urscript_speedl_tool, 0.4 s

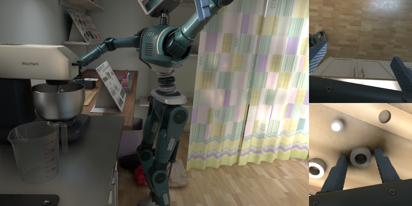R -529 443 1549, 0 100 -1, -62 1 79, 47. L 148 -62 728, 32 95 -3, -8 0 -100, 110. Base. Camera 1321, 1 30 96, 100 -5 0

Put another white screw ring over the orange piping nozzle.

speedl(in_tool([0.000, 0.001, 0.009, 0.00, 0.00, 0.00]), a=5) # right
rq_move(146) # right
speedl(in_tool([0.000, 0.000, 0.000, 0.00, 0.00, 0.00]), a=5) # left
rq_move(0) # left
set_base([0.000, 0.000, 0.000])
